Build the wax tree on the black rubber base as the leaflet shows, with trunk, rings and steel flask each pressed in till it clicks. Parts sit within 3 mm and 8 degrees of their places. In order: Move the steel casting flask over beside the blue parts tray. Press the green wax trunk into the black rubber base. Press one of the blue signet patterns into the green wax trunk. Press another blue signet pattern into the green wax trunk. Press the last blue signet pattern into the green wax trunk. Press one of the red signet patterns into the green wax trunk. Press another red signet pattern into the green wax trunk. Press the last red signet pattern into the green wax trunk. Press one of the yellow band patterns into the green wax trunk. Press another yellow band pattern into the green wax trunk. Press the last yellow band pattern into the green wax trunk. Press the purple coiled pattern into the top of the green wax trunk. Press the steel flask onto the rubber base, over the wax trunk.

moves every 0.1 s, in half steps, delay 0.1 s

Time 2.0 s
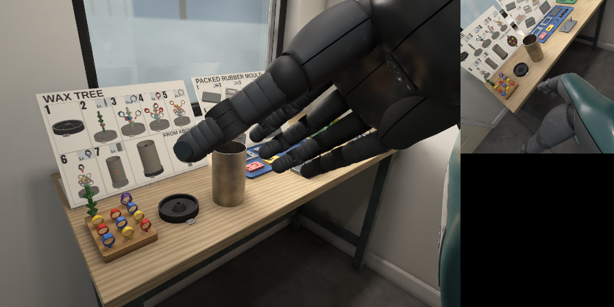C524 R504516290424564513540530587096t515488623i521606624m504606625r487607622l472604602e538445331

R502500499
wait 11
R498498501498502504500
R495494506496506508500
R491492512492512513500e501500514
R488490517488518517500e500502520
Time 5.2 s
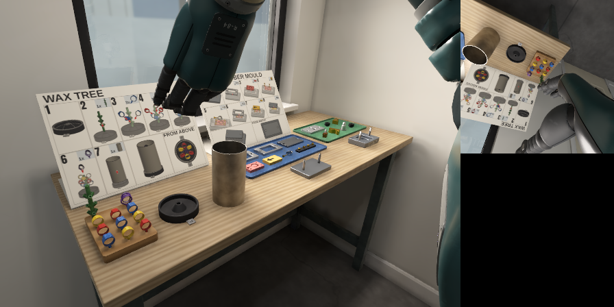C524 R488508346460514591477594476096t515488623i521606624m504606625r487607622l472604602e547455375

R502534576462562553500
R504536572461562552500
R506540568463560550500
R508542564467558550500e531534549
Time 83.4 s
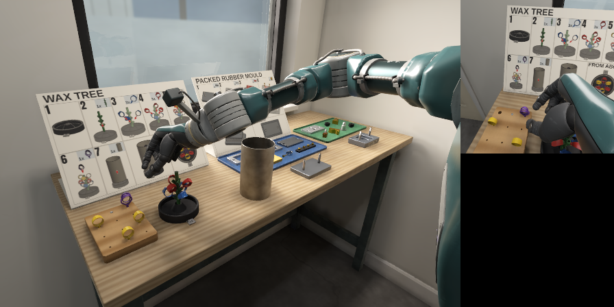C524 R453569376446581478450491586008t515530625i516563625m506543574r490540566l478539559e562520408

R416546458488498481500e402510456
R417548459490498480500e409512451
R421546461490500483500e416512448
R443546470493500488500e437518455
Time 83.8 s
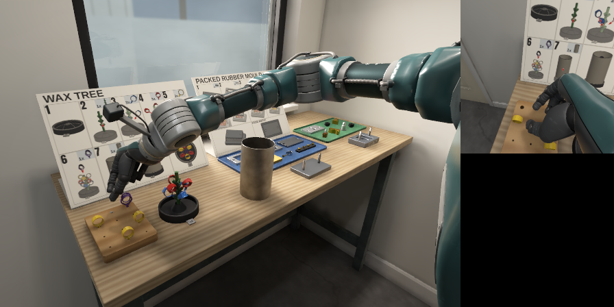C524 R436579368458586470449505586008t515530625i516563625m506543574r490540566l479539559e542522398

R467542482497500492500
R490526493
hold
R502500499500500500500
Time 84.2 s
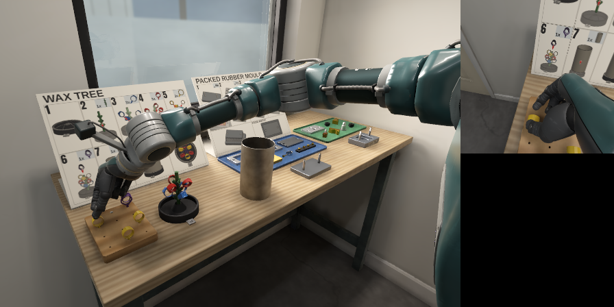C524 R432585366461586468449508586008t515530625i516563625m506543574r490540566l479539559e537524395

hold
hold
R499512496502500503500
R501524494504500505500
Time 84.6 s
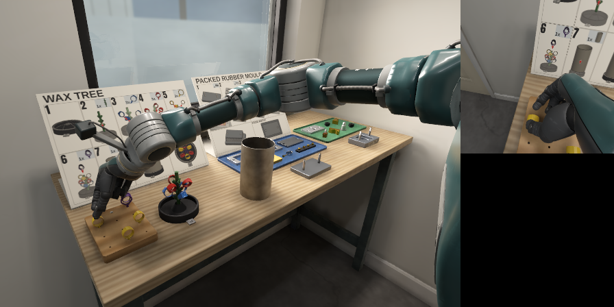C524 R432586366461586468449508586008t515530625i516563625m506543574r490540566l479539559e537525394

R502530496
R500526497501500502500
R500516497
hold
